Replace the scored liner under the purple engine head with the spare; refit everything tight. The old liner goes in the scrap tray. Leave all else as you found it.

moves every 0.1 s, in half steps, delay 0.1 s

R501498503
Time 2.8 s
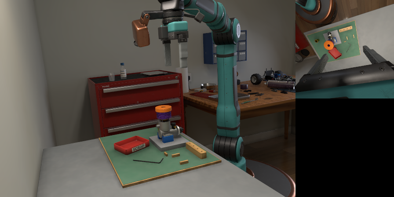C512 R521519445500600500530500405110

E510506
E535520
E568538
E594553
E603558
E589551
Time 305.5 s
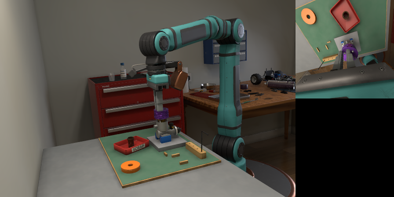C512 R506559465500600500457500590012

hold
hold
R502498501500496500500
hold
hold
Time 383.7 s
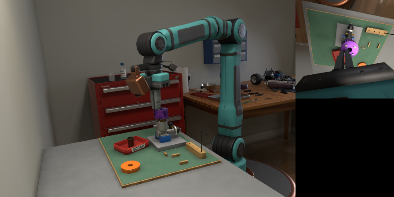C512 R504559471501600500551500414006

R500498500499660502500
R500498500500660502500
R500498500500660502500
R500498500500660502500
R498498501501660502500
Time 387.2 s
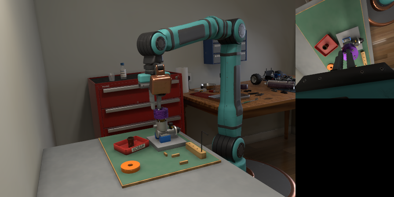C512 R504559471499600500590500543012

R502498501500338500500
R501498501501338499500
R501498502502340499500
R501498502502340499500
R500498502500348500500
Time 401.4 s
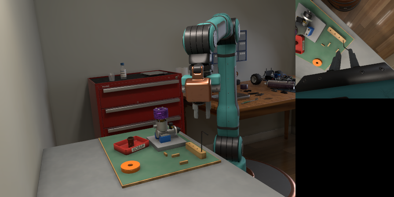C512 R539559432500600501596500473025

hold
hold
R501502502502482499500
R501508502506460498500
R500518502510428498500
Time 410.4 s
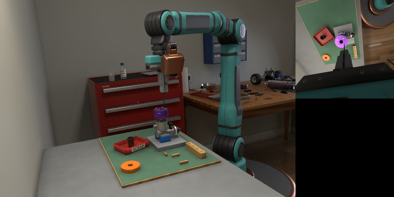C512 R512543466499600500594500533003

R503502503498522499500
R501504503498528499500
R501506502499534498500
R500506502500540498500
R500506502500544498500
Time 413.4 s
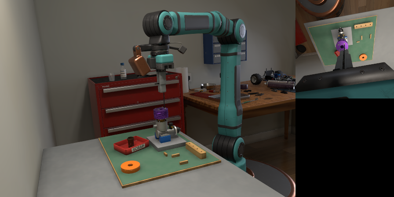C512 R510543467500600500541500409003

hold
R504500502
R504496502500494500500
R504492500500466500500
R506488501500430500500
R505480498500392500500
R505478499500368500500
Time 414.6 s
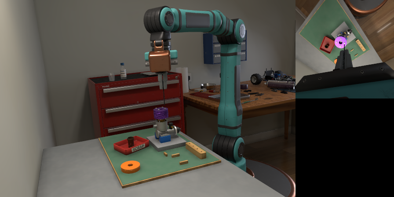C512 R512540466500600500600500509003

R508498505500344500500
R508498507500344500500
R506498506500344500500
R505498507500344500500
R503498508500344500500
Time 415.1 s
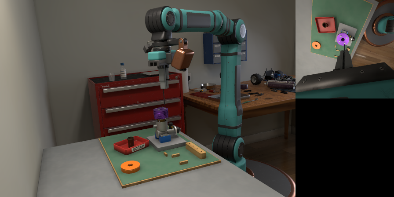C512 R513540467500600499545501589003

R502498508500344500500
R502498508502344499500
R501498508502360500500
R501498506502402500500
R501498504500444500500
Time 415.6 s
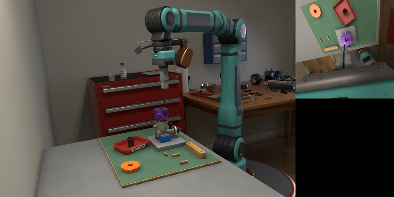C512 R513540468500600500455500589003

hold
hold
hold
hold
hold
R502506501499500502500
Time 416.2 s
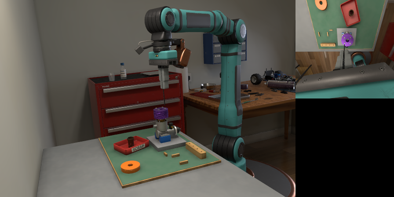C512 R513540468501600500446500584003

R502512501
R502518501
R502516501
R503512499500506500500
R503506499500512500500
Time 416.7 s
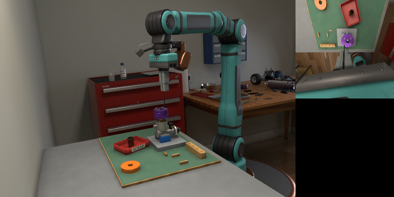C512 R513543468500600500446500584003

R504502500500516500500
R505502503500518500500
R501502505500520500500
R501502507500520500500
R497502505501520498500
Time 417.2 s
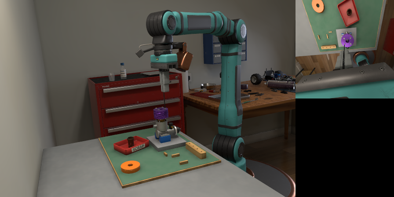C512 R513543468499600499455500589003

R496502503501520498500
R496500498500520500500
R498498495500520500500
R500498496499520502500
R504498495499520502500
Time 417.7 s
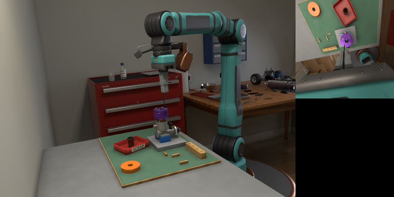C512 R513543468501600501468500595003

R503500499499518504500
R504500501497520503500
R502500501498534501500
R502500501498552501500
R502500498500568500500
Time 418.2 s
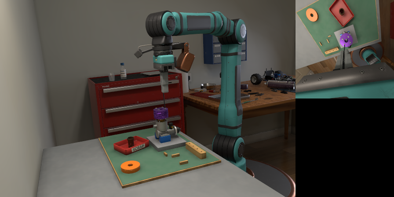C512 R513543467500600500485500599003

R502500498500576500500
R502500498498578500500
R500500498498576500500
R500500498498570500500
R500500500498562500500
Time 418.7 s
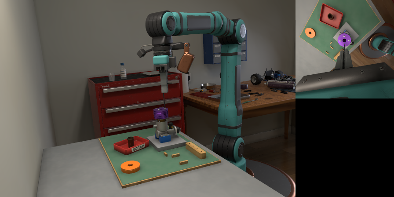C512 R513543467500600500533500594003

R502500499498556501500
R502500499498552501500
R502500499498550501500
R502500499500548500500
R500500500500548500500
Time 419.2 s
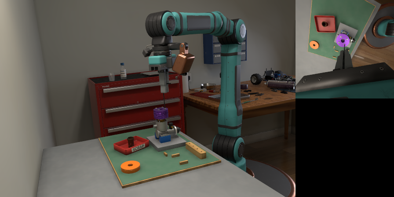C512 R513544467500600500563500578003

R500500500499548498500
R500500500497548500500
R500500500497544500500
R501500498499534502500
hold
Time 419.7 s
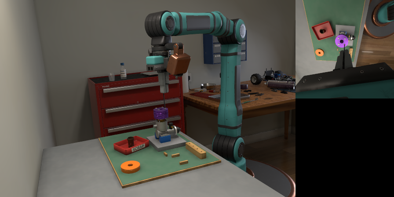C512 R512544466500600500583500556003

hold
R502500501
hold
hold
R502500501498514499500
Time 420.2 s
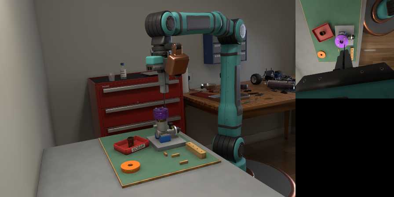C512 R512544466500600500585500553003

R500500500498526499500
R500500500498538499500
R500500500499542502500
R500500500499546502500
R500500500499546502500
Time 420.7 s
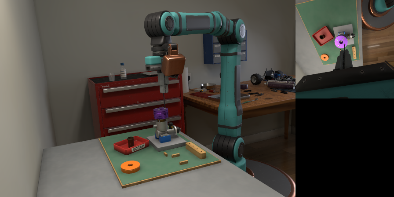C512 R512544466500600501594500534003

R500500500497546501500
R500500500498546501500
R500500500498546501500
R500500500498548500500
R500500500498548500500
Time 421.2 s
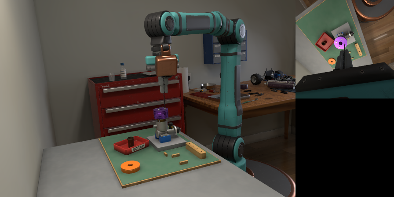C512 R512544466500600501600500505003

R500500500498548500500
R500500500498546502500
R500500500498546502500
R500500500498546502500
R500500502498548500500
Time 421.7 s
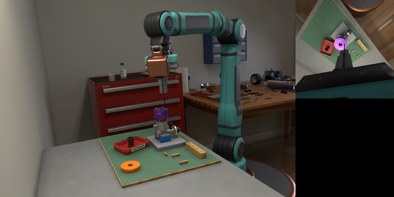C512 R512544466500600501597500475003

R500498502498548500500
R501498502498548501500
R501498502498548501500
R501498502498548501500
R501498502498548501500
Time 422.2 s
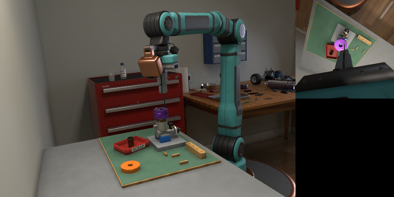C512 R511544466500600501585500448003

R501498502498546501500
R501498502498546501500
R501498502498546501500
R501498501499548501500
R500498503499548501500
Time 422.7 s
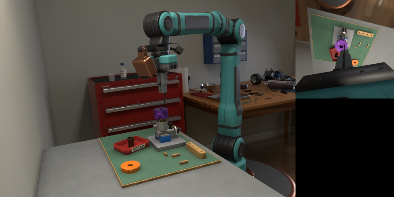C512 R511544467500600500566500425003

R500498503499548501500
R500498503499548502500
R502498501499548502500
R502498501499546502500
R502498501499538502500
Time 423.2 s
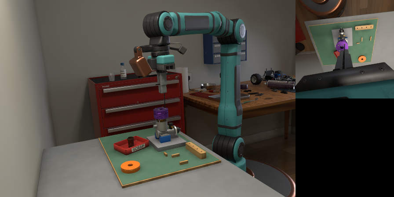C512 R511544467500600500541500409003

R502498501499530502500
R502498501499524502500
R502500501497520501500
R502500501497518501500
R502500501498516501500
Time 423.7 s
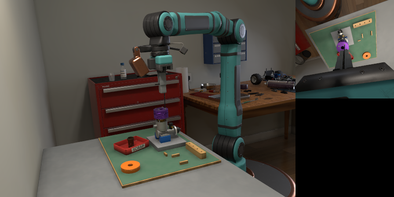C512 R511544467500600500526500404003

R502500501500512500500
hold
hold
hold
hold
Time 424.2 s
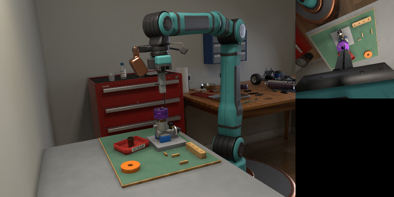C512 R511544467500600500522500402003

R502498500500514502500
R502498500498526502500
R502498502498536502500
R502500502498542502500
R502500502500544502500
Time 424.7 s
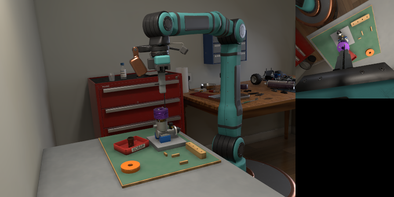C512 R511544467500600500508500400003

R502500502500544502500
R502500502500544502500
R502500502500544502500
R502500502500536502500
R502500500500528502500
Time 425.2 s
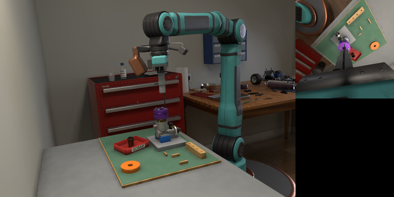C512 R511544468500600500482500402003

R502500500500522502500
R502500500498518502500
R502500500498518500500
R502500499498518501500
R502500499500518500500
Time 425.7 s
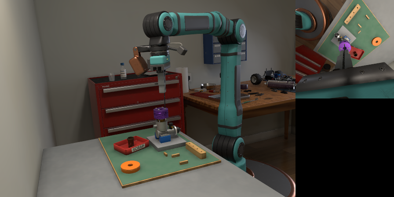C512 R511544468501600500470500404003

R502500499501516502500
R503500501499516503500
R503500501499516503500
R503500501499516503500
R502500499501518502500
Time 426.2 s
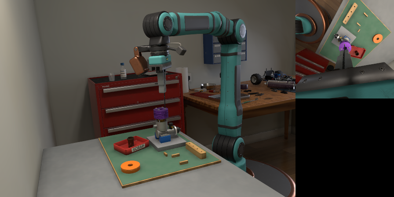C512 R511544468500600500462500408003

R502500499501526502500
R503500501500534500500
R503500501500540500500
R503500501498542501500
R503500501499532503500
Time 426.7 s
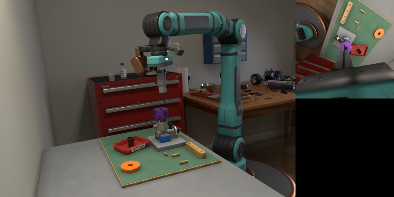C512 R511544468501600500446500416003

hold
hold
R501498502500500500500
hold
hold
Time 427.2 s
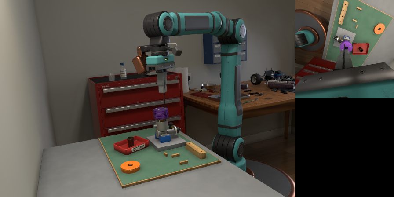C512 R511544468501600500440500420003

hold
hold
R502498499500484503500
R502498499500470503500
R502498499500466503500
R502498499498472501500
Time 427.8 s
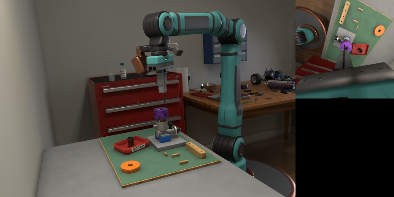C512 R511544468500600500448500415003

R502496499
R502494499
R503490501500496500500
R503486501
hold
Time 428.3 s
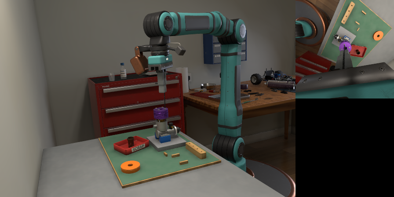C512 R511543468500600500457500410003

R501490502
hold
hold
hold
R501496502500480500500
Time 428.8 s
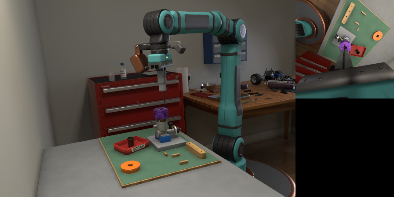C512 R511542468500600500457500410003

R499494503500454500500
R498492505500420500500
R496492506500392500500
R496490507500372500500
R495492507500362500500
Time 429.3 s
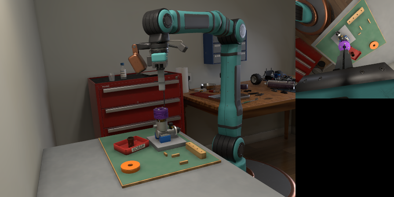C512 R510541468500600500504500400003

R494492506500358500500
R494494507500358500500
R495496507500356500500
R494496508500356500500
R493496507500356500500
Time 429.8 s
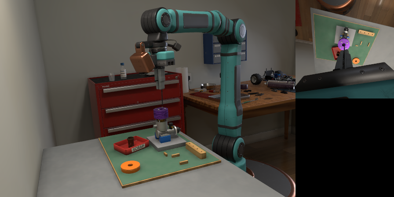C512 R509540469500600500582500443003

R493496507500356500500
R494498507500356500500
R496498507500356500500
R494498506500356500500
R493496507500354500500
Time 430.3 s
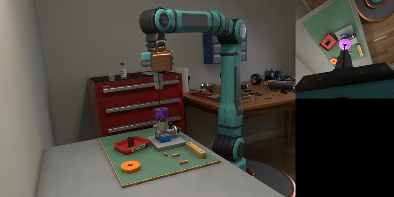C512 R508540470500600500595500532003

R494496506500354500500
R494496506500354500500
R495496506500356500500
R495496507500356500500
R494496505502358499500
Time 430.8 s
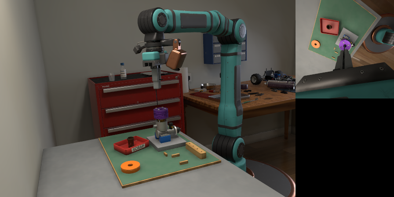C512 R506540471500600499529501596003

R494498506502362499500
R494498505502380500500
R496498506500406500500
R499496504500440502500
R501496503499466502500
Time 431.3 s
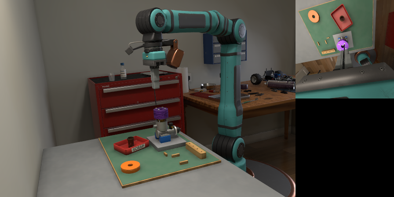C512 R505540471500600500457500591003

hold
hold
R501498503
hold
R501500503
R502506501
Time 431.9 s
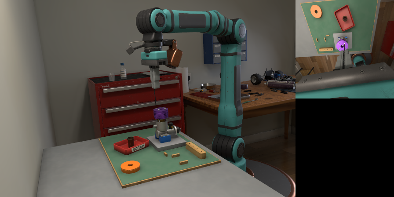C512 R505540472500600500451500587003

R502514501
R500520500
R499520502
R499514502500506500500
R500506500500510500500
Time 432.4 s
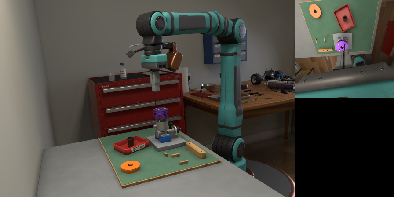C512 R505543471500600500452500588003

R501502498500516500500
R501502498500518500500
R504502497500520500500
R504502500498520499500
R505502502498520499500
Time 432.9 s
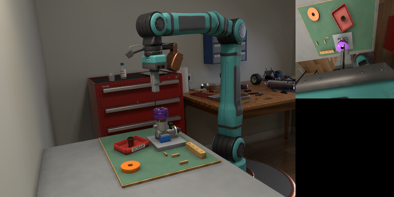C512 R505543471500600500462499592003

R505502504498520499500
R502502505500520500500
R501502504501520498500
R499502504501522498500
R498502501501522498500
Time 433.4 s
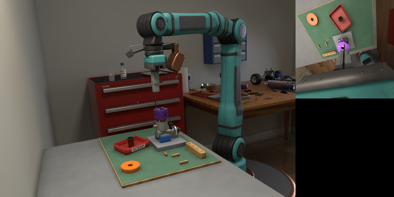C512 R505543471500600499474501597003

R500504500502520501500
R502504500502520500500
R502504498502534500500
R502504498500552500500
R502504498500568500500
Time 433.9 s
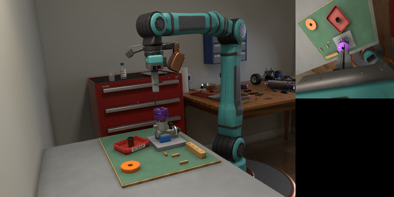C512 R505543471500600500492500600003

R502504498500576500500
R502504500500578500500
R502504500500576500500
R500504500500570500500
R500504500499564498500
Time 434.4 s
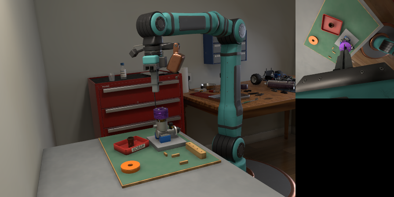C512 R505543470499600500539501592003

R501504502499556498500
R501504502500552500500
R501504502500550500500
R501504502502548499500
R501504502502548499500
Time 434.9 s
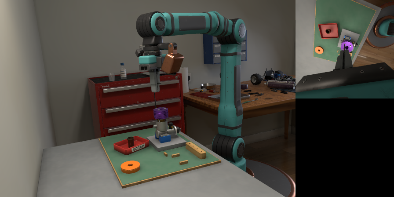C512 R505543470499600499568501574003

R501504501501548499500
R501504501501548499500
R502504501501546498500
R502504501501534498500
hold
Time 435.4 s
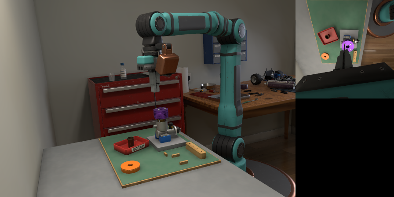C512 R504543470500600500586501551003

hold
hold
hold
hold
R503504504501506498500
R502502505501512498500
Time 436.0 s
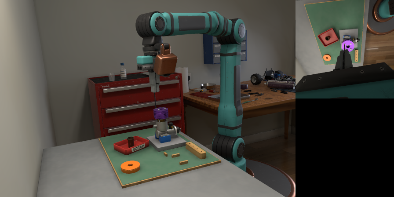C512 R504543470499600500588501547003

R502502505501518498500
R500502504501520498500
R499502502500520500500
R498502499500520500500
R499502497500520500500
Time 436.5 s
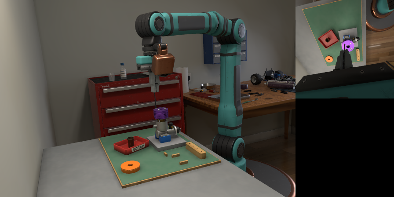C512 R504543470500600500593500537003

R501502496500520500500
R503502499500520500500
R504502499500520500500
R506502502498522499500
R503502503498522499500
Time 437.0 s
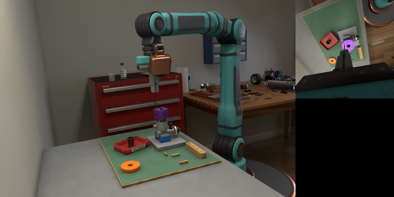C512 R504543470500600500597500524003

R501504502498528500500
R500504502500534500500
R500504502500540500500
R500504502502544500500
R500504502500546500500
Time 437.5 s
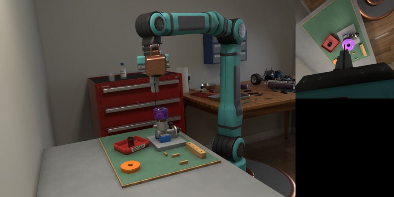C512 R504543470500600499600500503003

R500504502500546500500
R498504502500546498500
R498504502500544500500
R498504502502544500500
R500504502502544500500
